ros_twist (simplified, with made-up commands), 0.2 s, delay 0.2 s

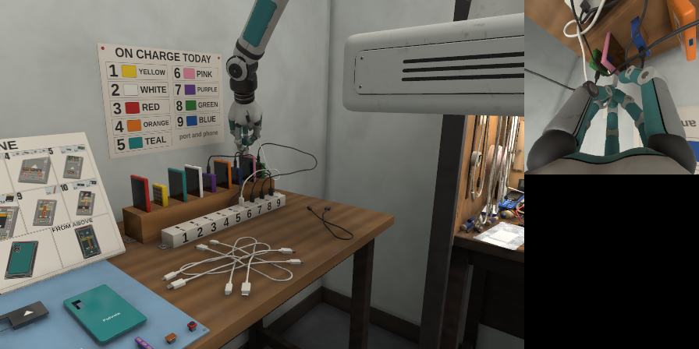R 743 -232 199, 28 -34 -90, 96 1 29, 0, tips 0 -4 143, 29 -10 147, 4 6 144, -6 11 147, -10 0 147. Base. Camera -31 560 354, 65 -72 -23, -74 -67 -1

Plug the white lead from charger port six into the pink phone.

twist: {linear: {x: 0.018, y: 0.014, z: -0.013}, angular: {x: -0.02, y: 0.02, z: -0.46}}
gripper: {position: 0.000}
thumb: {thumb_x: 0.000, thumb_y: 0.000, thumb_z: 0.000}
index: {index_x: 0.000, index_y: 0.000, index_z: 0.000}
middle: {middle_x: 0.000, middle_y: 0.000, middle_z: 0.000}
ring: {ring_x: 0.000, ring_y: 0.000, ring_z: 0.000}
little: {little_x: 0.000, little_y: 0.000, little_z: 0.000}
cmd_vel: {linear: {x: 0.000, y: 0.000}, angular: {z: 0.00}}
